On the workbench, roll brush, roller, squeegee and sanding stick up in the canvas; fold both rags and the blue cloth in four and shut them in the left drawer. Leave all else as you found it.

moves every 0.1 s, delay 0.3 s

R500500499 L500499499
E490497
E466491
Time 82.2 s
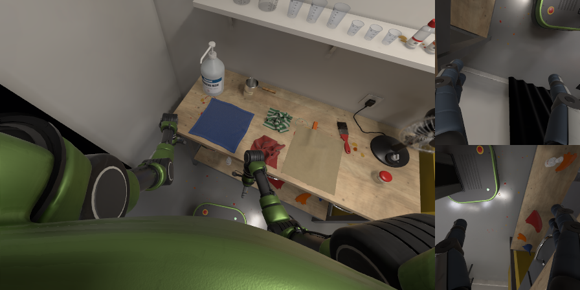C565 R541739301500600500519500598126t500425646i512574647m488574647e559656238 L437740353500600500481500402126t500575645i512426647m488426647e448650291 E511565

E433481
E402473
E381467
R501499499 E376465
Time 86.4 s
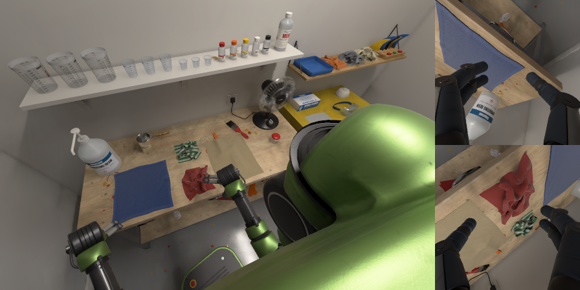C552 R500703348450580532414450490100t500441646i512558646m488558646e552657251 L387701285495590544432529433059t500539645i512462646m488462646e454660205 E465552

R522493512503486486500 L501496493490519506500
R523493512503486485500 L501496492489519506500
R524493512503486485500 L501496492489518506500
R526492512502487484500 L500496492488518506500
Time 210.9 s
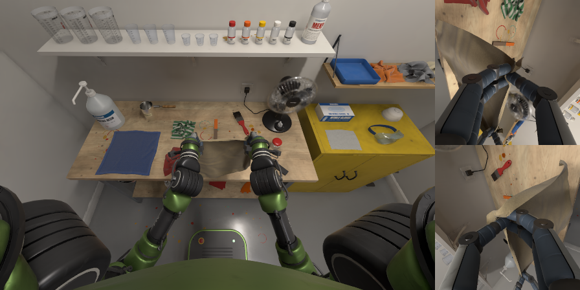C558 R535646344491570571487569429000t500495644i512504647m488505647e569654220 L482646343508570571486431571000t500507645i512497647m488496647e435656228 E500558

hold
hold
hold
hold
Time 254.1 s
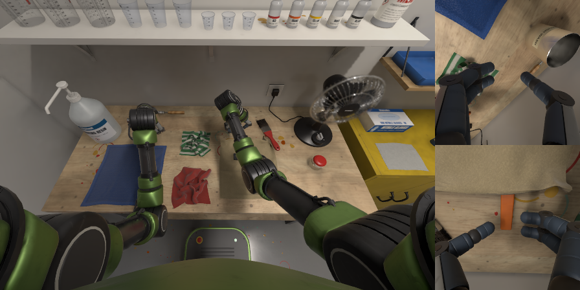C558 R529685387500600500400500491035t500473629i512526630m488526630e538635303 L431656375500594534450470581041t500529645i512472646m488472646e446655268 E500558

hold
R501504498
hold
hold
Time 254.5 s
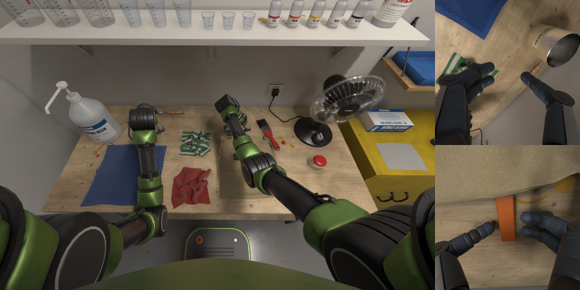C558 R529694388500600500400500501035t500473629i512526630m488526630e538633306 L431656374500594534450470581041t500529645i512472646m488472646e446655268 E500558

hold
R500499499
hold
hold
R501501499
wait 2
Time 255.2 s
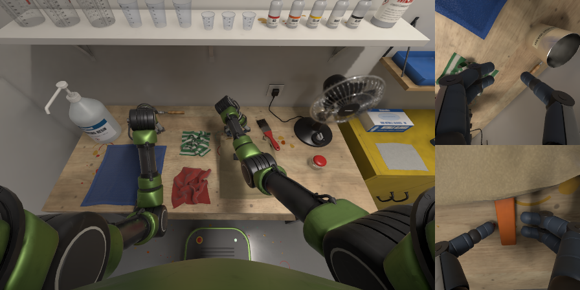C558 R529695388500600500400500501035t500473629i512526630m488526630e538633306 L431656374500594534450470581041t500529645i512472646m488472646e446655268 E500558

hold
R500501499t500499500
hold
R500501499 L501499499
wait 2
R501501499t500504500i500496500m500495500
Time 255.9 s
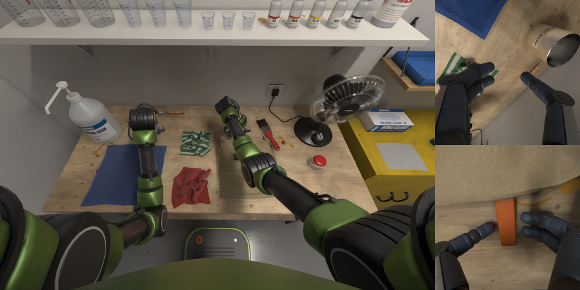C558 R529696388500600500400500501035t500473629i512526630m488526630e538632306 L431656375500594534450470581041t500529645i512472646m488472646e446655269 E500558

hold
Rt500504500i500496500m500495500
Rt500504500i500496500m500495500
Rt500504501i500496501m500495501
Rt500504501i500496501m500495501
Rt500504501i500495500m500495500
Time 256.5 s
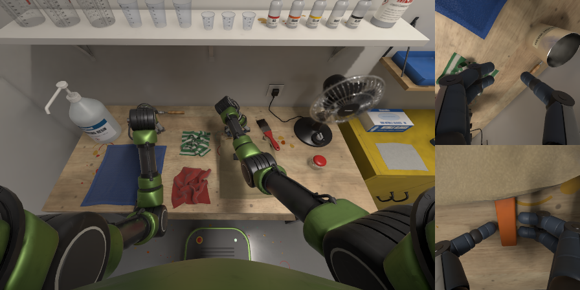C558 R529696388500600500400500501028t500476629i512522630m488522630e538632306 L431656375500594534450470581041t500529645i512472646m488472646e445655269 E500558

Rt500499500i500495499m500500499
Rt500502499i500499499m500498498
Rt500505497i500497498m500496497
Rt500509496i500495497m500493497
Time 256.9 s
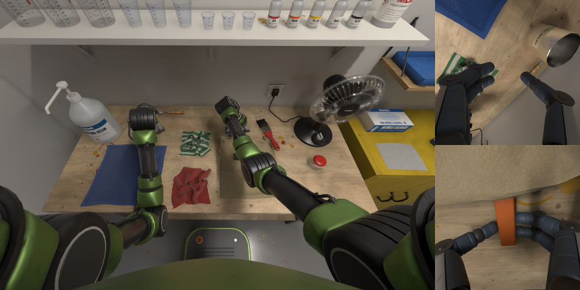C558 R529696388500600500400500501021t500479630i512518631m488517632e538632306 L431656375500594534450470581041t500529645i512472646m488472646e446655269 E500558

hold
hold
hold
hold
hold
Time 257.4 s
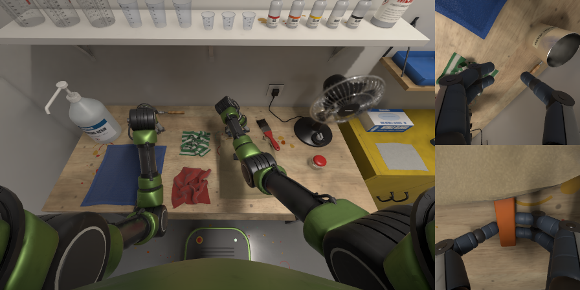C558 R529696388500600500400500501019t500481628i512517630m488517630e538632306 L431656375500594534450470581041t500529645i512472646m488472646e446655268 E500558

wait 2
R500498504
R499497509501500500500
R499495517
R500494523502500500500
R500494526502500500500
R501495527503500500500
R501494526504500500500
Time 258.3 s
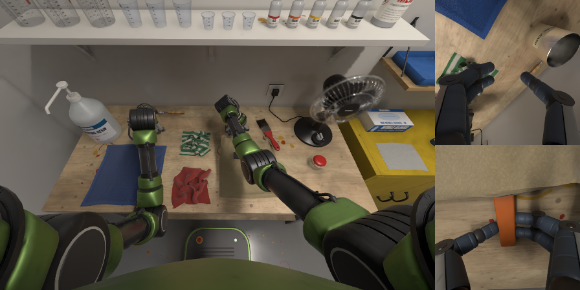C558 R528696391500600500400500501019t500481628i512517630m488517630e537630309 L431656375500594534450470581041t500529645i512472646m488472646e446655268 E500558

R501492525506500500500
R501489524507500500500
R501486523509500501500
R501484522509500501500
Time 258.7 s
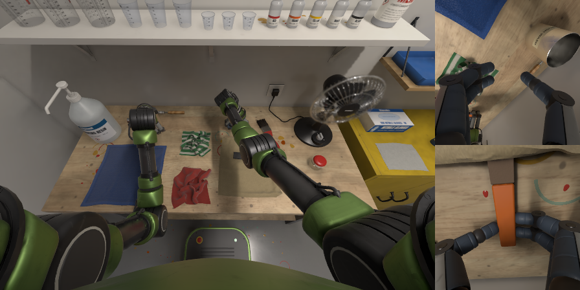C558 R528694401500600503400500501019t500481628i512517630m488517630e535618318 L431656374500594534450470581041t500529645i512472646m488472646e446655268 E500558

R501484521510500500500
R501483521511500500500
R501484520511500500500
R501485517511500500500
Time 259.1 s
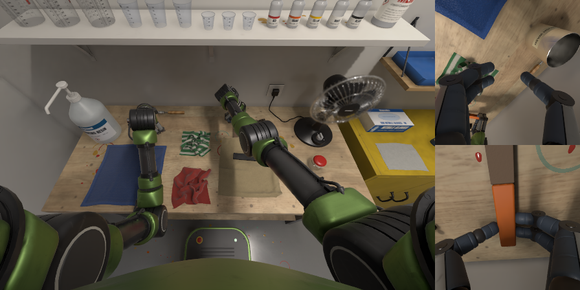C558 R528691410500599513400500501019t500481628i512517630m488517630e535610323 L431656374500594534450470581041t500529645i512472646m488472646e446655268 E500558

R500485514509500500500
R501489509507500500500
R501490507506500500500
hold
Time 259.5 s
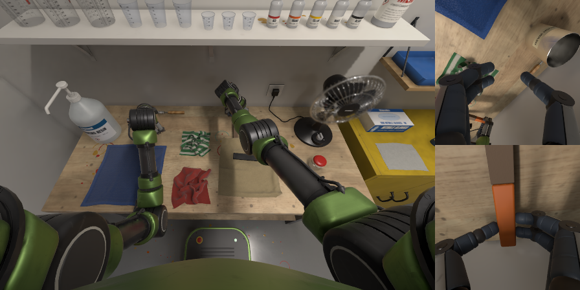C558 R528685418500597525400500501019t500481628i512517630m488517630e535609323 L431656374500594534450470581041t500529645i512472646m488472646e446655268 E500558

R501497500
hold
hold
hold
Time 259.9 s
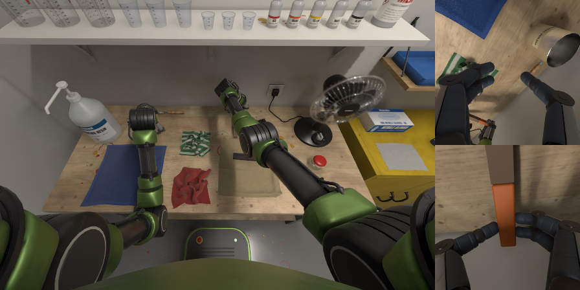C558 R528682422500595532400500501019t500481628i512517630m488517630e535612322 L431656374500594534450470581041t500529645i512472646m488472646e446655268 E500558

hold
R501498497
hold
R501498497
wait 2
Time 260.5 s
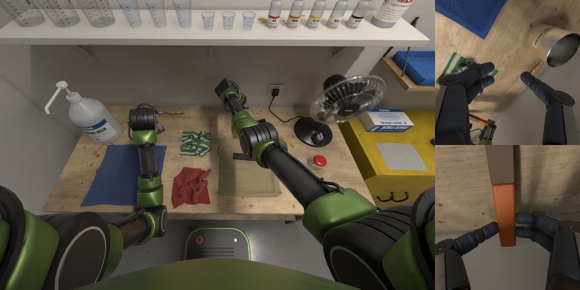C558 R528682422500595533400500501019t500481628i512517630m488517630e535612322 L431656374500594534450470581041t500529645i512472646m488472646e446655268 E500558

R500494492497498500500i500494497m500494498
R500489486494496499500
R499485479489494499500
R499485474487492498500
R499488471488488498500
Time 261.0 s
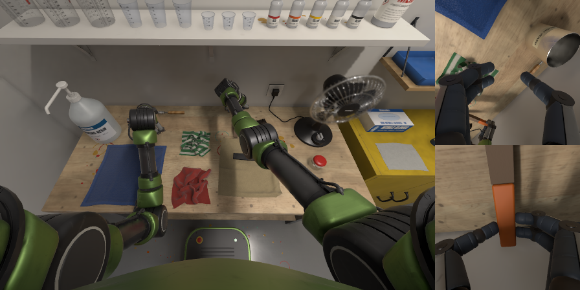C558 R528681421500595532400500500019t500481628i512517630m488517630e535613321 L431656374500594534450470581041t500529645i512472646m488472646e446655268 E500558

R500494469491485498500
R500498469494483498500
R500500469495483498500
R500500470496482498500
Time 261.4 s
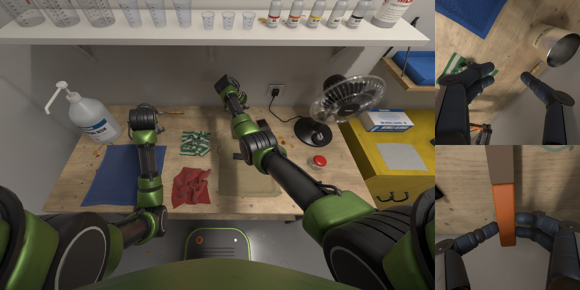C558 R528677413500598519400501491019t500481628i512517630m488517630e535618318 L431656374500594534450470581041t500529645i512472646m488472646e446655268 E500558

R499500470496482498500
R499500470496482498500
R499500470495482499500
R500501471495482499500
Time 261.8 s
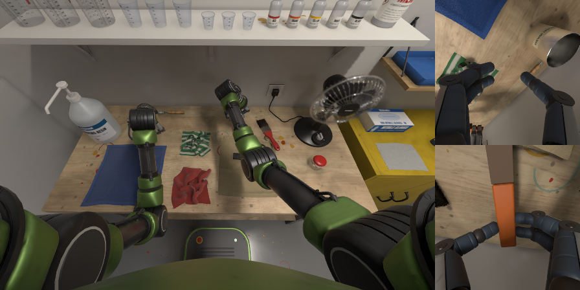C558 R528677403499599512405502470019t500481628i512517630m488517630e537630308 L431656374500594534450470581041t500529645i512472646m488472646e446655268 E500558

R500501471495483499500
R500501471496483498500
R500501471496482498500
R500501471497482499500
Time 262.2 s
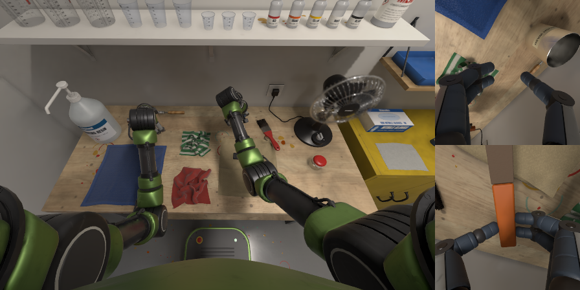C558 R527677393498600507414502450019t500481628i512517630m488517630e540638299 L431656375500594534450470581041t500529645i512472646m488472646e446655268 E500558

R500501471497482499500
R500501470498482499500
R500501468499482500500
R499502467500482500500
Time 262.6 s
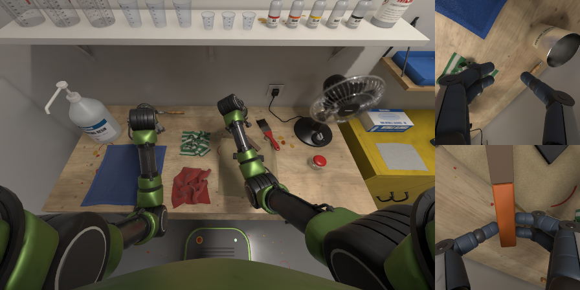C558 R527677384500600502425501434019t500481628i512517630m488517630e542644291 L431656375500594534450470581041t500529645i512472646m488472646e446655268 E500558

R500502467500482500500
R500503468500482500500
R500503469500481500500
R500504471500481500500
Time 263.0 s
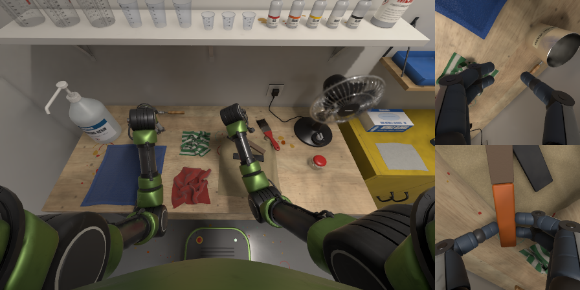C558 R527678372500600500443500418019t500481628i512517630m488517630e545650280 L431656375500594534450470581041t500529645i512472646m488472646e446655269 E500558

R500505472499482500500
R500507475499482500500
R500509478500482500500
R501513484500485500500
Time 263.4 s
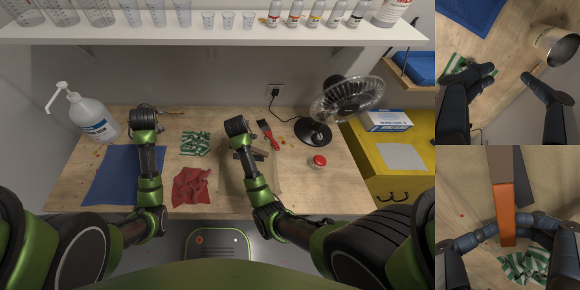C558 R526680362500600501464501407019t500481628i512517630m488517630e548654269 L431656375500594534450470581041t500529645i512472646m488472646e445655269 E500558

R501517488500488500500
R501518493500492501500
R500516495500494501500
R500510497
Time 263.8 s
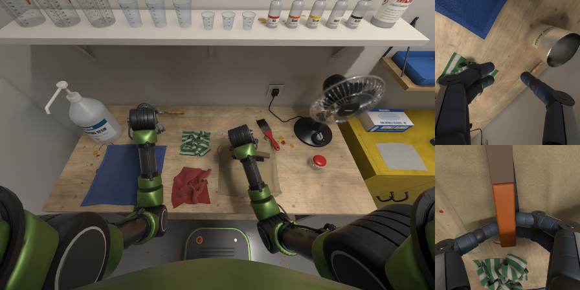C558 R526683354500600500484500401019t500481628i512517630m488517630e552657260 L431656375500594534450470581041t500529645i512472646m488472646e445655269 E500558

R500505498500499500500
hold
hold
hold
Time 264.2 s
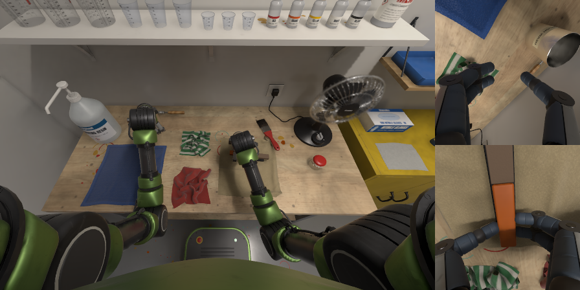C558 R526689352500600500493500400019t500481628i512517630m488517630e553657257 L431656375500594534450470581041t500529645i512472646m488472646e445655269 E500558

hold
hold
R500499500
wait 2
R500499500
hold
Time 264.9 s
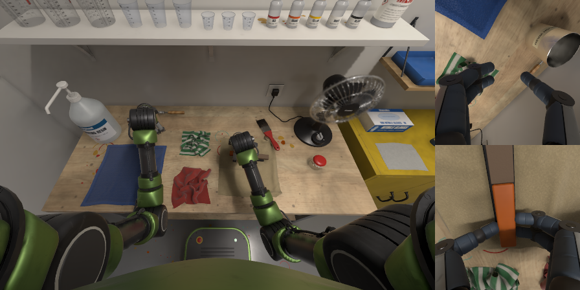C558 R526689352500600500492500400019t500481628i512517630m488517630e553657256 L431656375500594534450470581041t500529645i512472646m488472646e445655269 E500558

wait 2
R500503499
R500505499
R500508499
R501508499
R501508499
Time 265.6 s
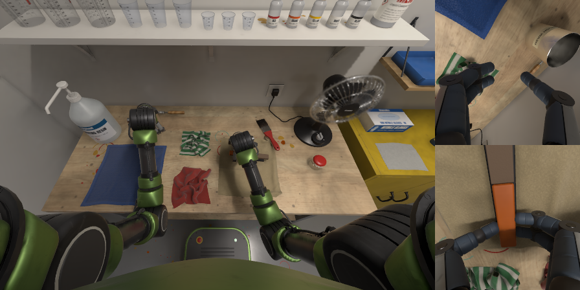C558 R526689352500600500492500400019t500481628i512517630m488517630e553657257 L431656375500594534450470581041t500529645i512472646m488472646e445655269 E500558

R501507499
R500505499
hold
hold
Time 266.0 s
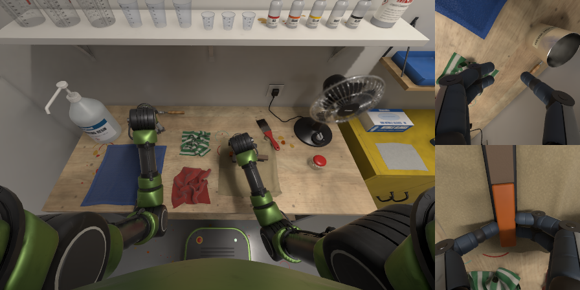C558 R526692353500600500492500400019t500481628i512517630m488517631e554657256 L431656375500594534450470581041t500529645i512472646m488472646e445655269 E500558

hold
hold
hold
Rt500503499i500497499m500497499
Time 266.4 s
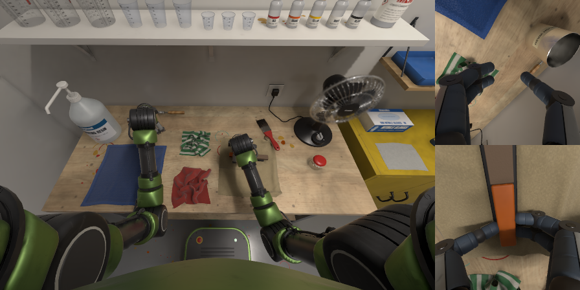C558 R526694353500600500492500400019t500481628i512517630m488517631e554657256 L431656375500594534450470581041t500529645i512472646m488472646e445655269 E500558

Rt500499500i500499500m500499500
Rt500499500i500501500m500501500
Rt500498500i500503500m500503500
Rt500497500i500505500m500505500
Rt500494500i500508500m500509500
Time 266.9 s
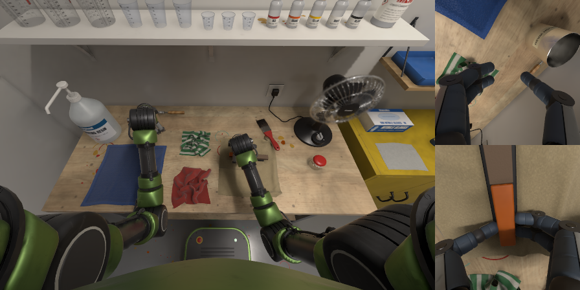C558 R526694353500600500492500400020t500479629i512517630m488517631e554657256 L431656375500594534450470581041t500529645i512472646m488472646e445655269 E500558

Rt500493501m500507500
Rt500493501
Rt500498501
Rt500501500
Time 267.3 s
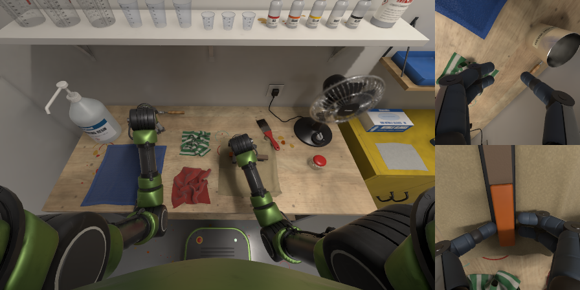C558 R526694353500600500492500400031t500475629i512523630m488524631e554657256 L431656375500594534450470581041t500529645i512472646m488472646e445655269 E500558

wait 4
R501491499 L505500503500501501500t500497500i500502500m500501500
R501482499 L510502508499503502500t500492498i500506499m500505499
R501472499500501500500 L517504516499505503500t500497499i500503500m500502500
R502467499501504501500 L522506523499507504500t500502500i500499500m500500501
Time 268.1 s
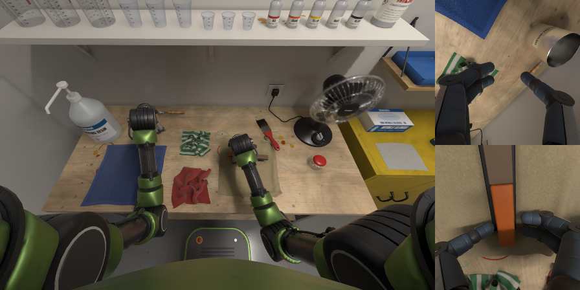C558 R526694353500600500492500400036t500472629i512526630m488526631e554657256 L431656375500594534450470581041t500529645i512472646m488472646e445655269 E500558

R509465500501509502500 L523508529498508504500t500504501
R517466502502514503500 L522509532498509505500
R526470503502516503500 L515509532498508504500
R533475504502517503500 L509509531499507504500
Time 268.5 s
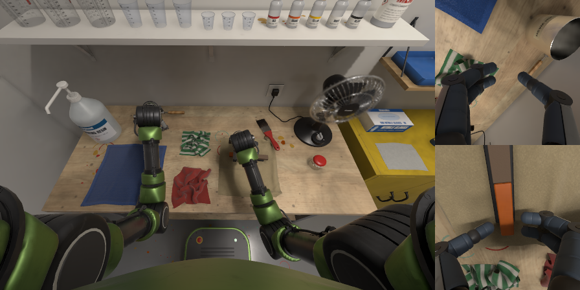C558 R526686353500600500491500400036t500473629i512526630m488526631e553657258 L436657380499594533455470584034t500525644i512475646m488474646e447654273 E500558

R537479504501516503500 L504509530498506503500
R539482504501515503500 L501509529498506503500
R540484504501514502500 L500509530498505502500
R540485504502514502500 L500509529498505502500
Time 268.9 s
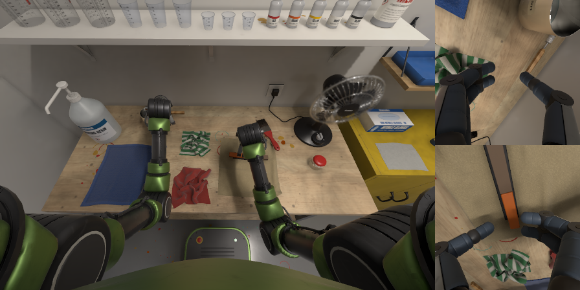C558 R534675354496600503473502404036t500473629i512526630m488526631e553657260 L441661391497595530465470589038t500528645i512473646m488473647e448651281 E500558

R541486503502514502500 L500510530499505502500
R541487501502514503500 L500511530498505502500
R542488499501514503500 L500512530498505502500
R542488498501515503500 L500513531498506502500
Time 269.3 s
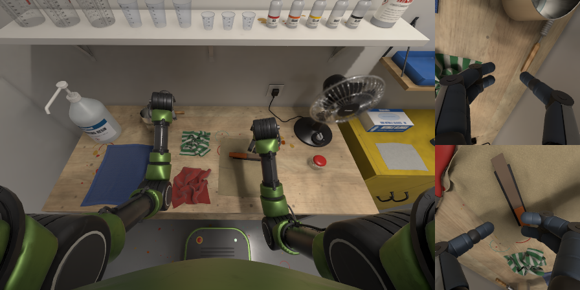C558 R548669355493600505456502410036t500473629i512526630m488526631e555656262 L442664402496596528472472592038t500528645i512473646m488473647e448647290 E500558

R542489496501516503500 L499515529498505502500
R541490494501516503500 L499517526497505501500
R541491492501515503500 L497520523497503501500
R541492491500514503500 L495521520497503501500
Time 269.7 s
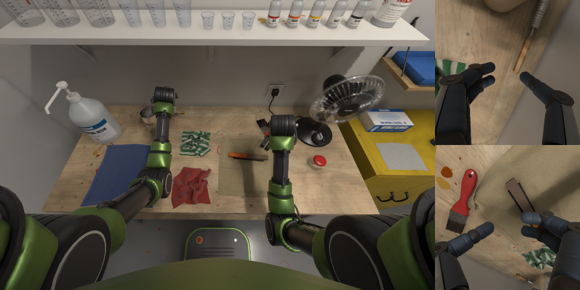C558 R562665356490599509441501419036t500473629i512526630m488526631e558656264 L442669413495597525479474594038t500528645i512473646m488473647e448641299 E500558

R537493490500512503500 L494521517497502500500
R532495491500511503500 L494519513497502500500
R525497492500509502500 L495515509497501500500
R518498494500506501500 L496511506498501500500
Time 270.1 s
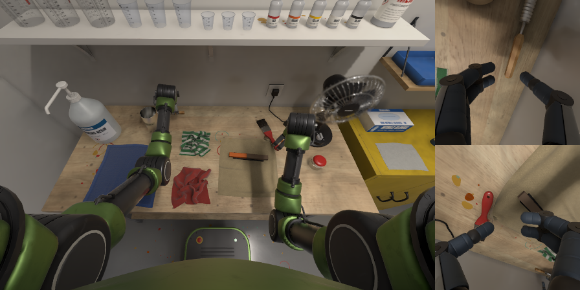C558 R577662354488599512427499431036t500473629i512526630m488526631e561656265 L441676422494598521484478596038t500528645i512473646m488473647e447634307 E500558

R511498496 L497506503
R505498497500502500500
R501499498
hold
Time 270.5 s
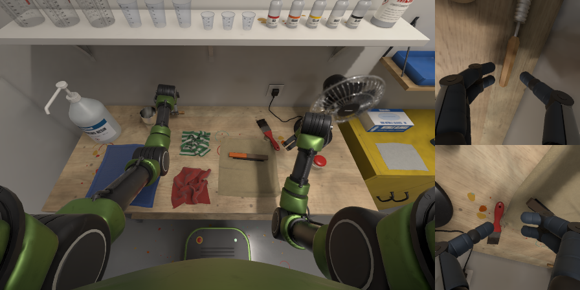C558 R587661351486598513420497440036t500473629i512526630m488526631e563656265 L439682426495598517485482597038t500528645i512473646m488473647e446629312 E500558

hold
hold
hold
L498503500
